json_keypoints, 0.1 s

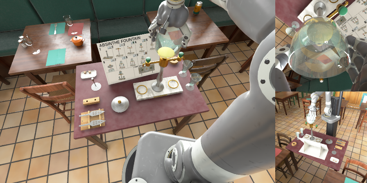R 548 126 1190, 25 -6 -97, 34 94 3, 124, tips 0 -78 176, 30 63 178, 0 70 178, -30 62 178. Base. Camera 7 170 1584, 50 10 -86, 19 -98 0
{"arm": {"points": [517.6, 133.9, 1306.2, 523.6, 58.5, 1188.3, 572.2, 194.3, 1192.2], "thumb": [0.0, -77.9, 175.7], "index": [30.3, 63.5, 178.0], "middle": [0.0, 69.8, 177.9], "ring": [-30.3, 62.4, 178.0]}, "base": [0.0, 0.0, 0.000]}

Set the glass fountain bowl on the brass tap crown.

{"arm": {"points": [516.7, 133.9, 1303.0, 525.2, 65.5, 1185.4, 568.8, 187.2, 1188.9], "thumb": [0.0, -47.0, 177.6], "index": [30.3, 44.3, 178.0], "middle": [0.0, 51.6, 178.9], "ring": [-30.3, 46.4, 178.0]}}
